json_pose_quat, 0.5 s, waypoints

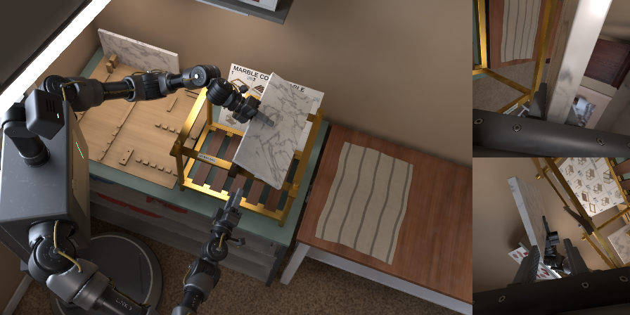R 604 -53 432, 50 87 0, -37 22 -90, 40. L 756 177 475, 78 -47 -43, 37 -21 91, 16. Base. Camera 414 -685 1849, 13 47 -87, 98 -17 5
{"right": {"position": [0.604, -0.053, 0.432], "rotation": [0.707, -0.625, 0.330, -0.028], "gripper": 0.040}, "left": {"position": [0.756, 0.177, 0.475], "rotation": [0.467, 0.733, 0.418, 0.262], "gripper": 0.016}, "base": [0.000, 0.000, 0.000]}

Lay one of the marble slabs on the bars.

{"right": {"position": [0.605, -0.052, 0.433]}, "left": {"position": [0.764, 0.166, 0.454], "rotation": [0.467, 0.734, 0.418, 0.261], "gripper": 0.000}}
